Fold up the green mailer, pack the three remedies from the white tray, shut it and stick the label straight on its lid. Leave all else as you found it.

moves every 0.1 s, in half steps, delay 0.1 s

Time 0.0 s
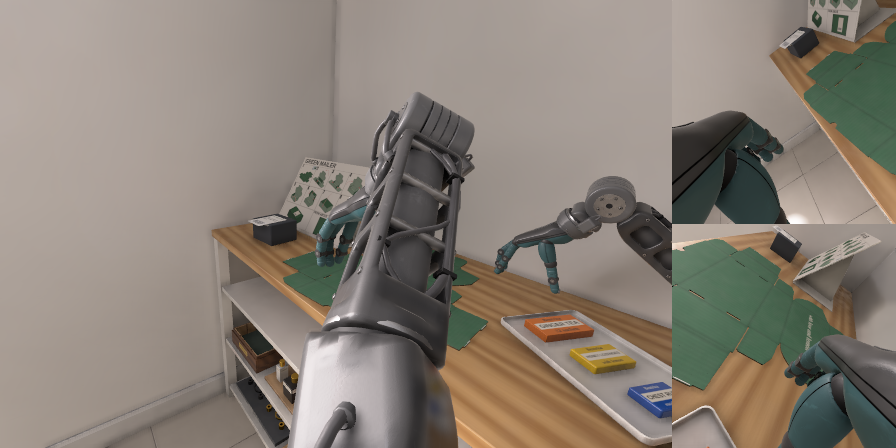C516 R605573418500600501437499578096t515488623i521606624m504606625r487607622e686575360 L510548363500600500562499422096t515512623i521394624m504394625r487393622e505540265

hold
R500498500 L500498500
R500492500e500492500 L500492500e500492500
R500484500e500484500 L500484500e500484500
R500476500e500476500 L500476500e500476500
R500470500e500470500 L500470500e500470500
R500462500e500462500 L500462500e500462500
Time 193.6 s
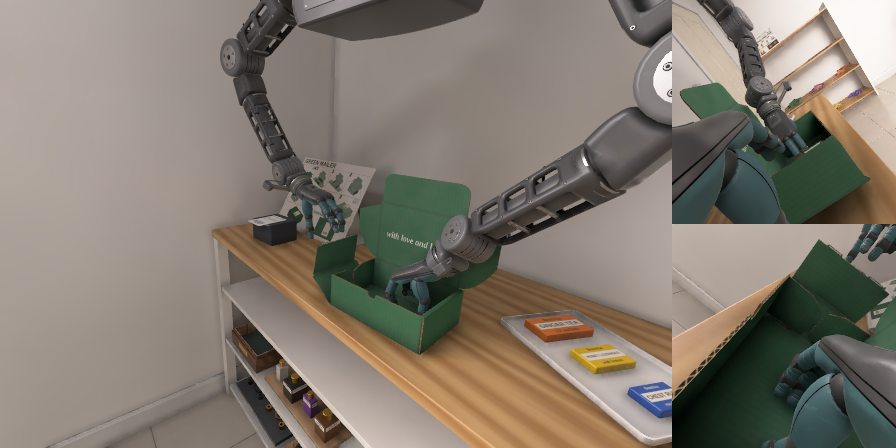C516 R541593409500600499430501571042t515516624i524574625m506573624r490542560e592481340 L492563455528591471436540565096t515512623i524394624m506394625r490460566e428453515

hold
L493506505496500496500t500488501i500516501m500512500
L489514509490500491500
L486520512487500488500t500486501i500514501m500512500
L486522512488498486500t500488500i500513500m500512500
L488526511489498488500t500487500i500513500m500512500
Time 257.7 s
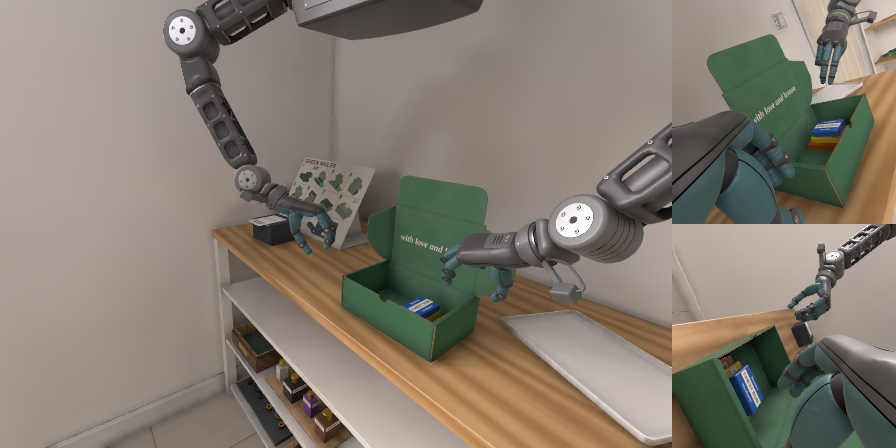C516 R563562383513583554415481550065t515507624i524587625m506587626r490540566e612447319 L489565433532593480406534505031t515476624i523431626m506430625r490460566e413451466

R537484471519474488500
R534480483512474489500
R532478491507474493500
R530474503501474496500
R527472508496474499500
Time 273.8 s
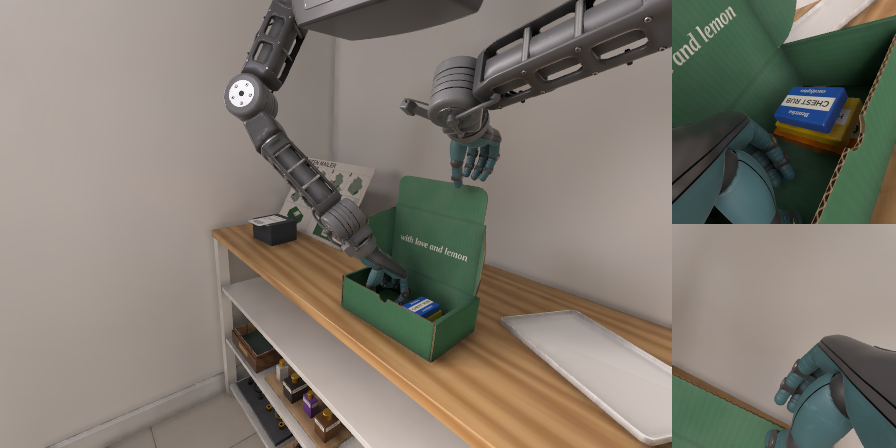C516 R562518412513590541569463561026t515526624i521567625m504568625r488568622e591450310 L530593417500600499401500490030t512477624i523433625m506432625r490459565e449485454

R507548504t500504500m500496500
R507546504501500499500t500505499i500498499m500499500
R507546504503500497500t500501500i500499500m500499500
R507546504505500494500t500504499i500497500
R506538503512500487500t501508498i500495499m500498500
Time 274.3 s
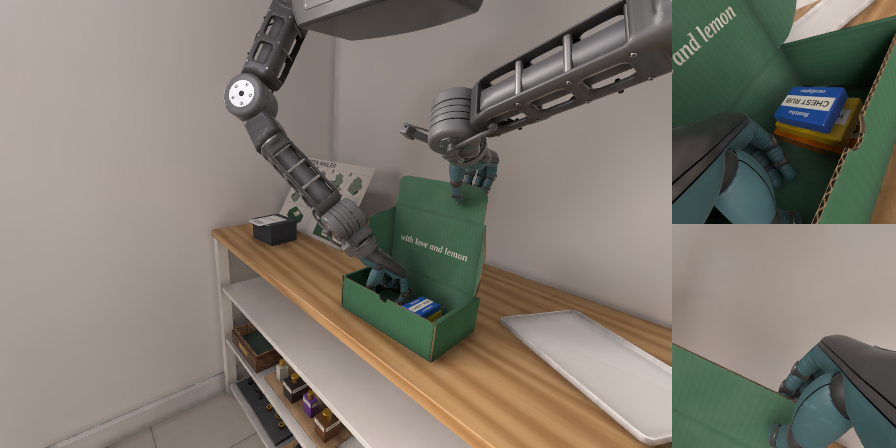C516 R564528413514590542569461561016t515532624i521562625m504563625r488563622e588454312 L530593417500600499401500490030t512477624i523433625m506432625r490459565e449485454

R504528501517500481500t500501500i501500500m500500501
R501514501521502476500t500495502i500503501
R503506500523502472500t499493502
R499504499525500469500t499495501i500501500
R496506496525500469500
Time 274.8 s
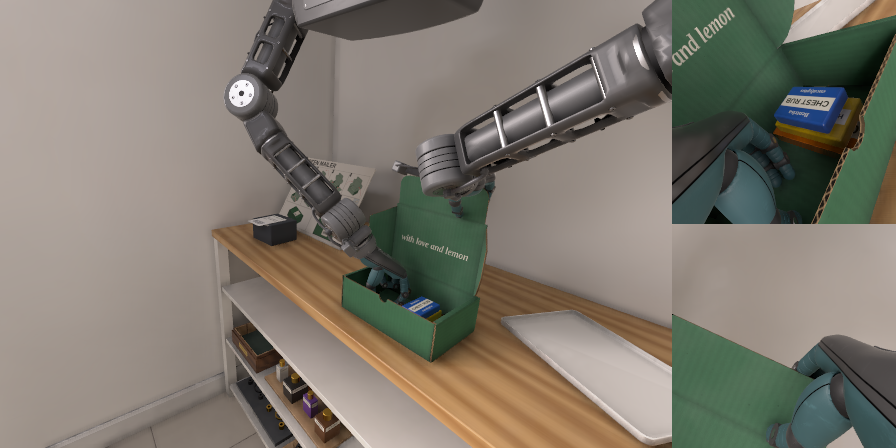C516 R565534414528579554562442553018t515530625i521563626m504563626r488563622e583461314 L530593417500600499401500490030t512477624i523433625m506432625r490459565e449485454

R496508496527500470500
R497508497528500469500t499502500
R500510500527500467500i500497500
R503512503527500467500t500504500
R507512504527500467500t500504499i499495499
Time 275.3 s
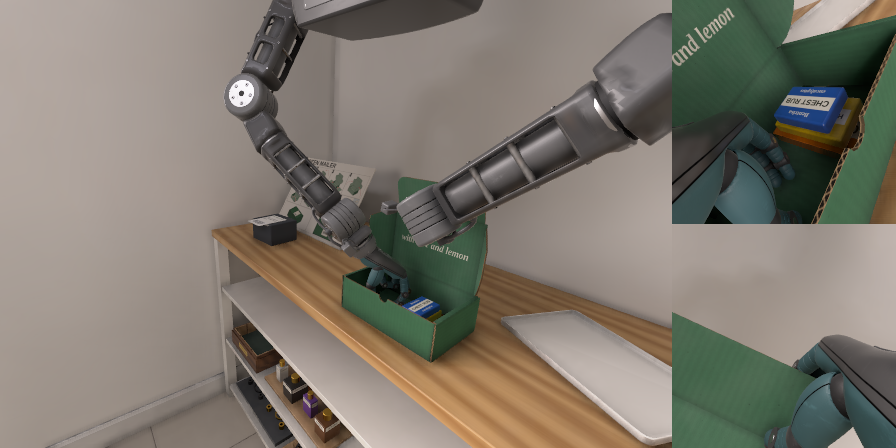C516 R565534413545556570543418538022t515527625i521566626m504563626r488563622e577468320 L530593417500600499401500490030t512477624i523433625m506432625r490459565e449485454

R507510504525500472500t500504499i499494499
R497498497511500488500t500504499i499493499
R488482489495500506500t500505499e509486484
R479470478484500518500i500494499e518464465
R481468480483502519500t501508498
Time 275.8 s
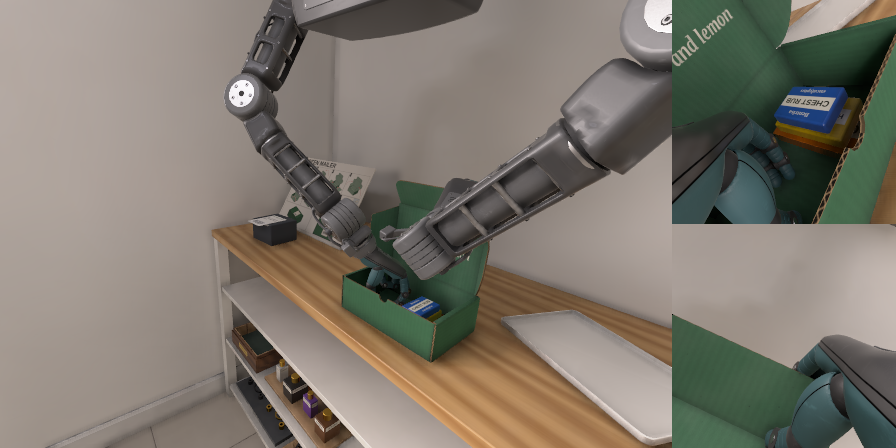C516 R564534413551540576531409527021t514526625i520562625m504563626r488563622e574473323 L530593417500600499401500490030t512477624i523433625m506432625r490459565e449485454

R485478484488500513500t501509498
Ri500500499
R500498500500500500500i500501500
hold
Ri501501500
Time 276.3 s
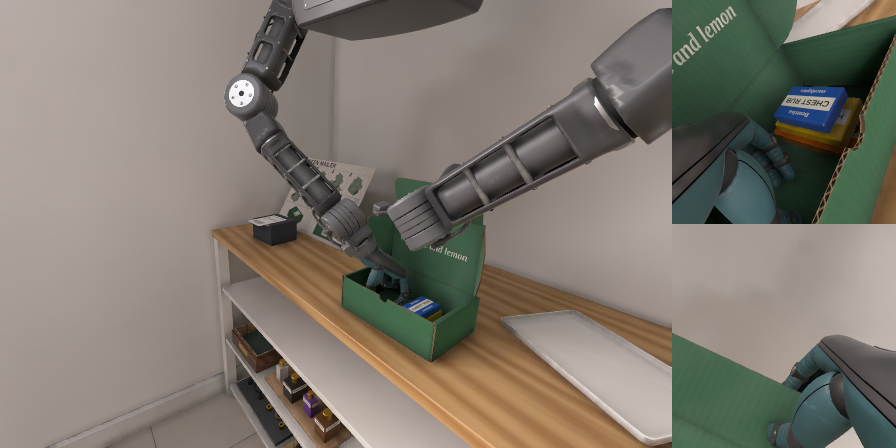C516 R561530410547552572540415535014t515533624i521560625m504563626r488563622e576467318 L530593417500600499401500490030t512477624i523433625m506431625r490459565e449485454

Rt500499500i500501500m500494499r500495500
Ri500501500
Rt500498501i500501501m500494500r500495500
Rm500495500r500495500
Rm500495500r500495500
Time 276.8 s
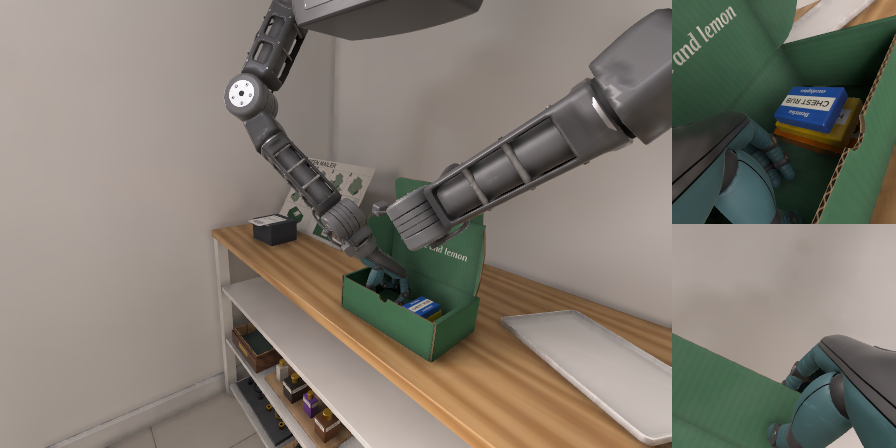C516 R561529410547551571540415535013t515532624i521562625m504557625r488558622e576467318 L530593417500600499401500490030t512477624i523433625m506431625r490459565e449485454

Rm500495500r500495500
Rt501512497i500493498m500498499r500498500
Rt502522492i499487495m500497497
Rt503529487i499483493m500495496
Rt503525489i499486495m500494496
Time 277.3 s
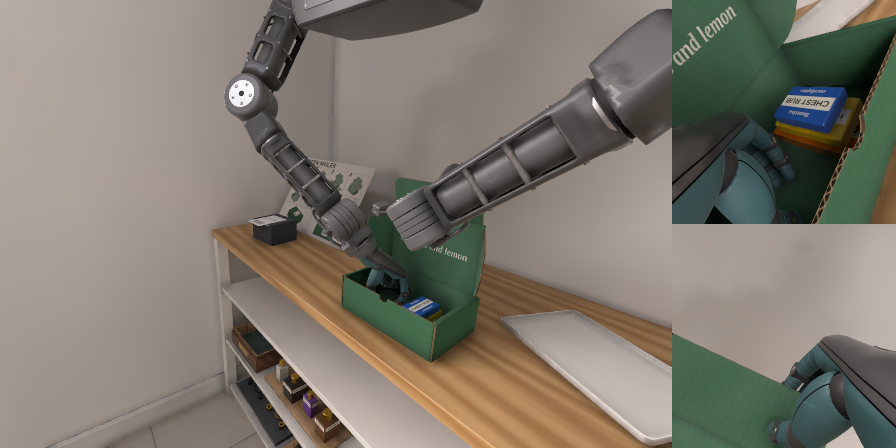C516 R561530410547552571540415535005t516536624i521559624m504552624r488553622e576467318 L530593417500600499401500490030t512477624i523433625m506431625r490459565e449485454

Ri500490497m501492496r500499500
Rt502523490
R497502494t502524490i499490497m501492496r500498500
R484510485503500497500
R473516476504500496500t502525489i499489496m500491495
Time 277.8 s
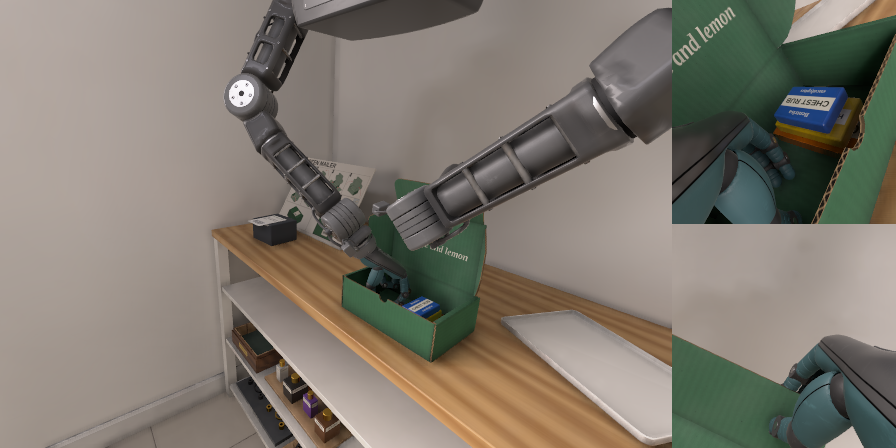C516 R560530410547552571540415535000t516538623i521555624m505551624r488552622e576467318 L530593417500600499401500490030t512477624i523433625m506431625r490459565e449485454

R470520473504500496500i500488496m500489495r501494497
R470524473504500496500
R472528475505500494500t501521491m502487493r501493496
R475532477505500491500
R481536483505502491500t501519492i498487494m504485492
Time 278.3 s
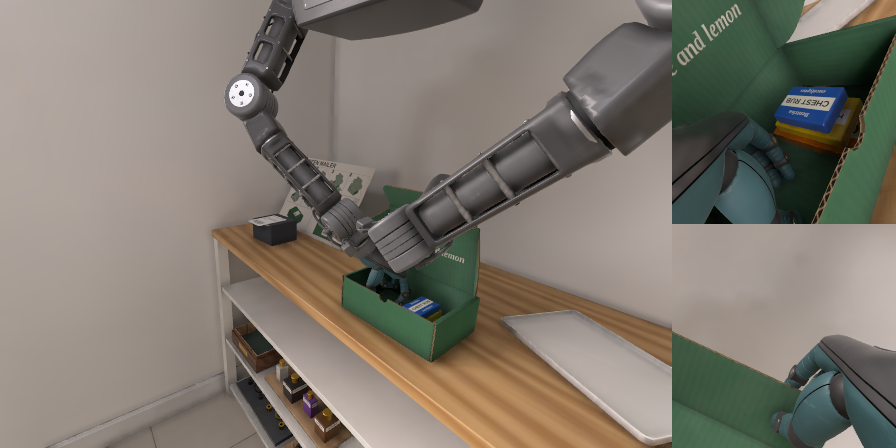C516 R553533403549547574536412532000t516543622i522555625m501553626r487553622e570470320 L530593417500600499401500490030t512477624i523433625m506431625r490459565e449485455

R497536494507502493500
R516528512505500494500t503522489i499487494m502490495r501494498
R533520527503500497500
R539516532t503524488i500490496r501494498
R531514525
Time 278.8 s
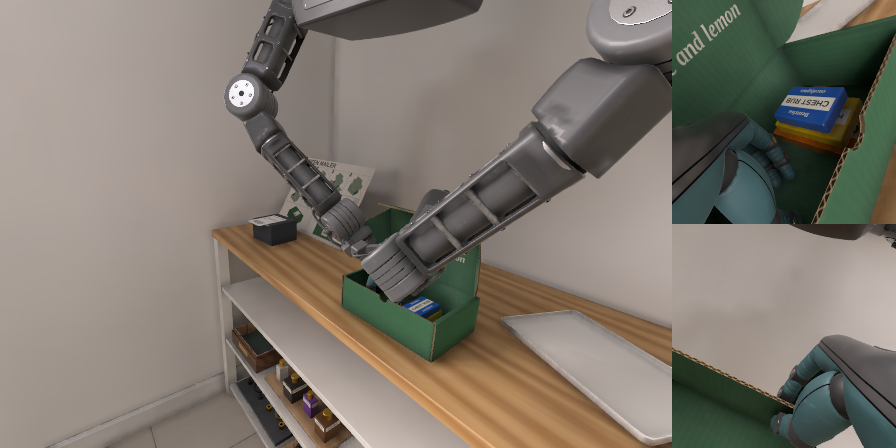C516 R553538403552539576529408527000t515541623i521554624m503555626r487555623e567474325 L530593417500600499401500490030t512477624i523433625m506431625r490459565e449485454

R521512513
R507510504500500503500
hold
hold
R503508500489500515500t503519492i500492497m502491496r501494498
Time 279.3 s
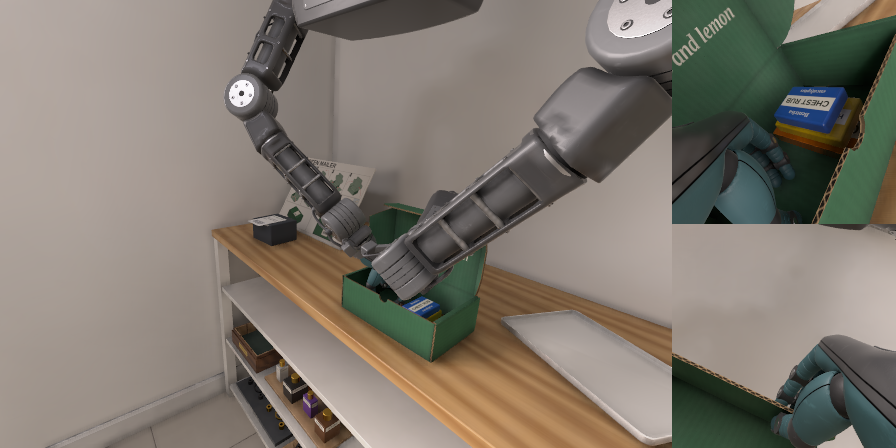C516 R556539406553538576529408526000t515541623i520554624m503556626r487555623e568475326 L530593417500600499401500490030t512477624i523433625m506432625r490459565e449485454

R504506498480500525500t501507498i500497499m501497499r500498499e523478475
R500508497475498531500t500499500i500501500m500501500r500501500
R498514496475498531500t500497500i500503500m499502500r500502500
R497520494475498531500t500495500i500503500m499502499r500503499
R497524494476500530500t500483500i500516500m500510498r500516499
